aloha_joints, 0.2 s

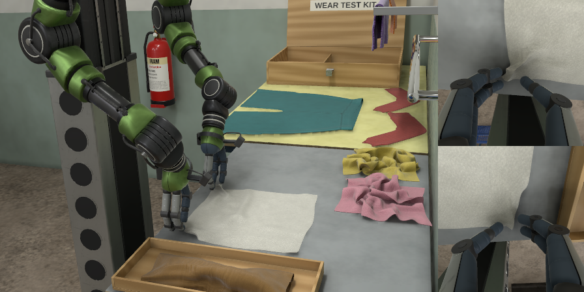R joints 14 -38 99 40 -77 62, 161 -168 829, 0 1 -100, -1 -100 -1, 25, tips 0 -21 145, 12 19 146, -12 22 147. L joints -44 -34 98 43 -43 107, 164 70 828, 0 0 -100, -1 -100 0, 27, tips 0 24 145, 12 -22 147, -12 -19 147. Torso joints 824. Base. Camera 628 -1185 1405, -32 89 -34, 95 32 -5
[-0.764, -0.586, 1.710, 0.751, -0.753, 1.862, 0.22, 0.000, 0.024, 0.145, 0.012, -0.022, 0.147, -0.012, -0.019, 0.147, 0.239, -0.660, 1.737, 0.704, -1.339, 1.075, 0.20, 0.000, -0.021, 0.145, 0.012, 0.019, 0.146, -0.012, 0.022, 0.147, 0.824, 0.000, 0.000, 0.000]

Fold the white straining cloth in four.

[-0.756, -0.594, 1.713, 0.757, -0.754, 1.849, 0.29, 0.000, 0.028, 0.146, 0.012, -0.026, 0.146, -0.012, -0.026, 0.147, 0.253, -0.660, 1.736, 0.698, -1.347, 1.066, 0.29, 0.000, -0.028, 0.145, 0.012, 0.026, 0.147, -0.012, 0.026, 0.147, 0.824, 0.000, 0.000, 0.000]
